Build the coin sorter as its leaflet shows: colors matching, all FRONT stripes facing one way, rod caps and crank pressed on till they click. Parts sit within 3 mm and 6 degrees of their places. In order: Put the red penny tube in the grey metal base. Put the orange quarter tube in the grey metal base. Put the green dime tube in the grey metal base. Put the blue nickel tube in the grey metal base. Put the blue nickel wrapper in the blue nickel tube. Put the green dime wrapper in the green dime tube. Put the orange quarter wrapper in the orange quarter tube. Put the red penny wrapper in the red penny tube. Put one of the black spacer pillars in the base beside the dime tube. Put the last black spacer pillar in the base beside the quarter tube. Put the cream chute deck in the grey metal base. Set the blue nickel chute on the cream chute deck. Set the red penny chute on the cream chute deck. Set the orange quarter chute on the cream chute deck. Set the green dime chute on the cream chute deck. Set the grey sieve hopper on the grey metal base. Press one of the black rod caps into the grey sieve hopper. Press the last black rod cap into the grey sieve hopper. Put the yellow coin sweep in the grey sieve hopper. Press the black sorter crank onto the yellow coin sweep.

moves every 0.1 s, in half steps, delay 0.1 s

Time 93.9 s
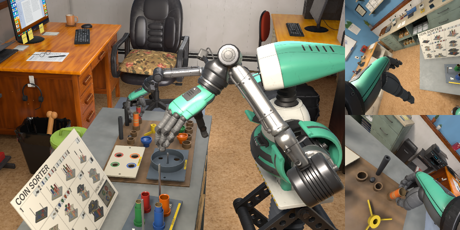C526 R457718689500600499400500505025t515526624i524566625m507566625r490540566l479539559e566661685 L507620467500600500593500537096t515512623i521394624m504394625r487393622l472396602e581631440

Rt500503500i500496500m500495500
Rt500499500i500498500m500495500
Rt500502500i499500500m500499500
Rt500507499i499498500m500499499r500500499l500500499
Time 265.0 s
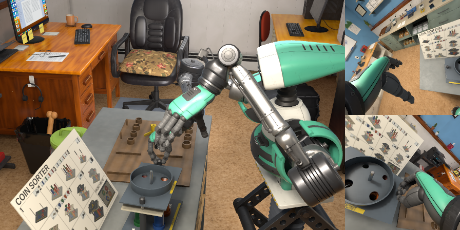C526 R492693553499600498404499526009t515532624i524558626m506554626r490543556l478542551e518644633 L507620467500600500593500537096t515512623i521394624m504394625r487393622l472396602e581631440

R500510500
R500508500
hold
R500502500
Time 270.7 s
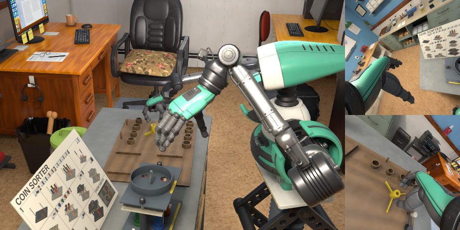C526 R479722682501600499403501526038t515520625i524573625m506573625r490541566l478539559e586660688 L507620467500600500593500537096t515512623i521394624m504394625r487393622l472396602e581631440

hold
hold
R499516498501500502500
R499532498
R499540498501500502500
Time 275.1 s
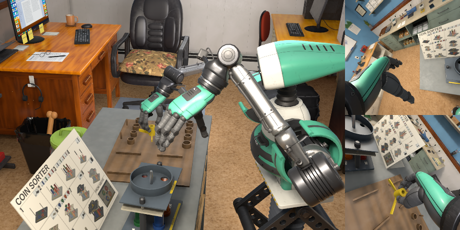C526 R482688601500600500416500445019t515530624i523563625m506563625r490543556l478542551e556653680 L507620467500600500593500537096t515512623i521394624m504394625r487393622l472396602e581630440

R505468392500470500500t500513496m500493497e428474456
R502464392500470500500t500511497m500494498
R505468392497470500500
R505470392497470500500m500493497
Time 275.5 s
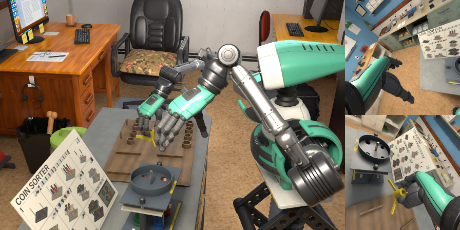C526 R483682579500600501431501428018t515530624i523563625m506564626r490543556l478542551e541647670 L507620467500600500593500537096t515512623i521394624m504394625r487393622l472396602e581631440

R505470392498470501500t501512497m500492497e441476434
R505470392500470500500t501514496i499495498e442474426
R505470392500472500500i499494498m499491497e445478421
R505472392498472501500e450484417
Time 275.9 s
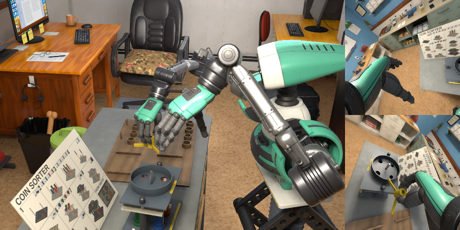C526 R484677559500600501446501416018t515530624i523563625m507564625r490543556l478542551e531643659 L507621467500600500593500537096t515512623i521394624m504394625r487393622l472396602e581630440

R505470392498470501500e456484412
R505472392498470501500e462488410
R507486404498472501500e467496413
R505508424498474501500e478506435
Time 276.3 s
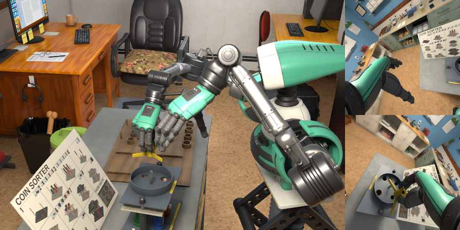C526 R486671534500600501467501406018t515530624i523563625m506563626r490543556l478542551e519640635 L507621467500600500593500537096t515512623i521394624m504394625r487393622l472396602e581631440

R502524452498482501500
R500528482499492498500
R500518497t500512497i500496499m500492497
R500510503498500501500t500510497i500497499m500493497
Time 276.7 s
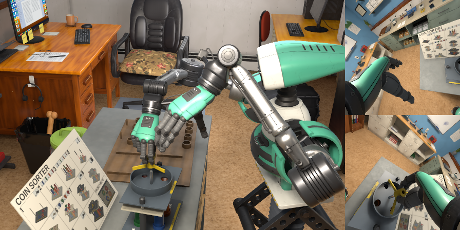C526 R486676528501600501475501403018t515530624i523563625m506563626r490543556l478542551e517642630 L507621467500600500593500537096t515512623i521394624m504394625r487393622l472396602e581631440

hold
R500502500
hold
hold
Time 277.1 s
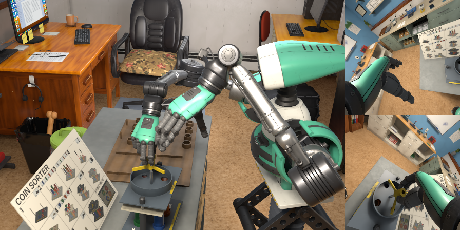C526 R486676528500600500475500403018t515530624i524563625m506563625r490543556l478542551e517643630 L507620467500600500593500537096t515512623i521394624m504394625r487393622l472396602e581631440

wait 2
R503500500
R504504502500502503500
R504508502499502506500
R503508503499502506500
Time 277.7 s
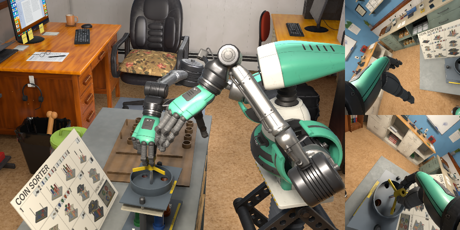C526 R486677528498600500474500403018t515530624i523563625m506563625r490543556l478542551e518643631 L507621467500600500593500537096t515512623i521394624m504394625r487393622l472396602e581631440

R503510500
R501510502
R500512500
R500510500
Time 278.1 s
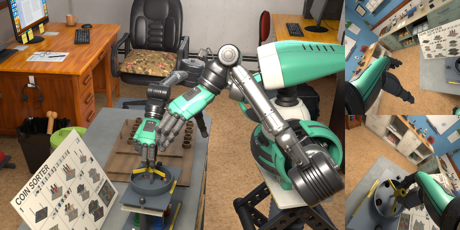C526 R487680528497600500474499403018t515530624i524563625m506563625r490543556l478542551e518644632 L507620467500600500593500537096t515512623i521394624m504394625r487393622l472396602e581631440

R500512500
R501510502
R501510502
R500510500
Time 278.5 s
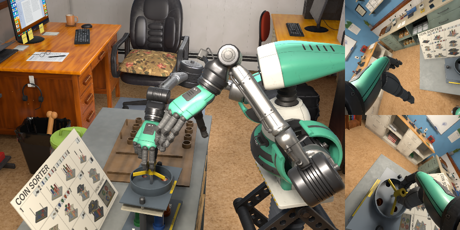C526 R487682528497600500474499403018t515530624i523563625m506563625r490543556l478542551e517645632 L507620467500600500593500537096t515512623i521394624m504394625r487393622l472396602e581631440

R500512500
R500512500
R500510500
R500510500
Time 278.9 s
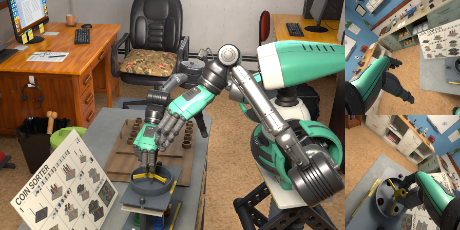C526 R487684528497600500474499403018t515530624i524563625m506563625r490543556l478542551e517646632 L507620467500600500593500537096t515512623i521394624m504394625r487393622l472396602e581631440

R500510500
R500510500
R501510502
R501512502
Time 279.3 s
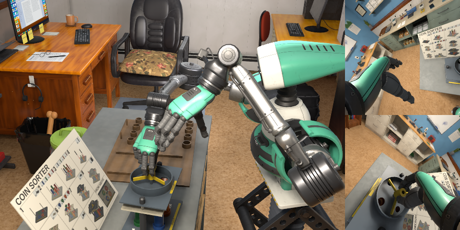C526 R487687528497600500474499403018t515530624i523563625m506563625r490543556l478542551e517647633 L507620467500600500593500537096t515512623i521394624m504394625r487393622l472396602e581631440

R500512500501500502500
R502510499
R502510499
R500512500
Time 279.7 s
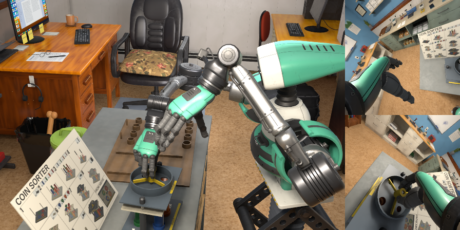C526 R487689528496600500474499403018t515530624i524563625m506563625r490543556l478542551e517648633 L507620467500600500593500537096t515512623i521394624m504394625r487393622l472396602e581631440

R501512502
R501510502
R500508500
R500508500e501496502
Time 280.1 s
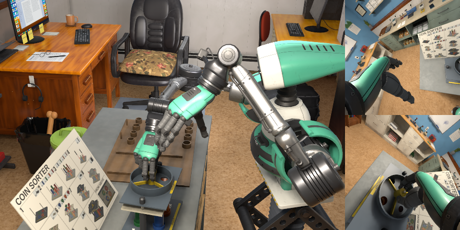C526 R487692528496600500474499403018t515530624i524563625m506563625r490543556l478542551e517649633 L507620467500600500593500537096t515512623i521394624m504394625r487393622l472396602e581631440

R500506500
hold
hold
hold
Rt499509498m500494498
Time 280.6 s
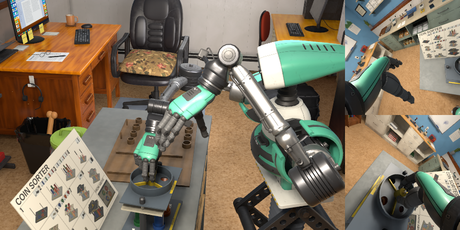C526 R487692528496600500474499403018t515530624i523563625m506563625r490543556l478542551e517648633 L507621467500600500593500537096t515512623i521394624m504394625r487393622l472396602e581630440

Rt500503500i500499500m500498500
Rt500499500i500501500m500501500
Rt500499500i500502500m500501500
Rt500498500i500502500m500502500
Rt500498500i500503500m500502500
Rt500494499i500506500m500507499r500499501l500499501
Rt500494500m500507500r500497503
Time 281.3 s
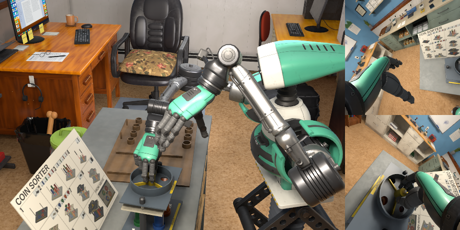C526 R487693528496600500474499403024t515527625i524565625m506566626r490543556l478542551e517648633 L507621467500600500593500537096t515512623i521394624m504394625r487393622l472396602e581630440

Ri500504501m500505500r500498506l501498505
Rl501499504
R500498500i500501500
R500488500i500501500r500500502l501499503
